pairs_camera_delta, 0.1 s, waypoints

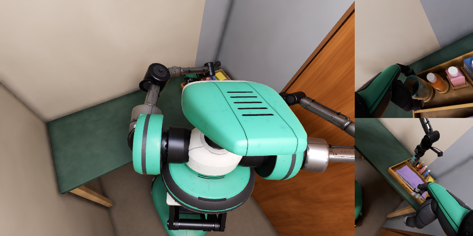R 405 -40 958, -4 53 85, -65 -66 38, 60, tips 15 9 125, 24 85 126, 6 84 126, -10 40 66, -22 39 59. L 96 -221 1150, -6 54 84, 67 64 -36, 69, tips 15 -6 124, 24 -89 125, 5 -90 125, -10 -42 58, -22 -41 52. Base. Camera 940, 4 -53 -85

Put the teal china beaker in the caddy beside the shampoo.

R: position x=+0 y=+0 z=+0 rotation rx=-0.3 ry=+0.4 rz=+0.6 grip=+1 thumb thumb_x=+0 thumb_y=+0 thumb_z=+0 index index_x=+0 index_y=+0 index_z=+0 middle middle_x=+0 middle_y=+0 middle_z=+0 ring ring_x=+0 ring_y=+0 ring_z=+0 little little_x=+1 little_y=+0 little_z=-1 | L: position x=+3 y=-11 z=-22 grip=+6 thumb thumb_x=+0 thumb_y=+4 thumb_z=+0 index index_x=+0 index_y=-2 index_z=+0 middle middle_x=+1 middle_y=-2 middle_z=+0 ring ring_x=+0 ring_y=+1 ring_z=+5 little little_x=+0 little_y=+1 little_z=+4 | base forward=+0 left=+0 turn_left=+0.0
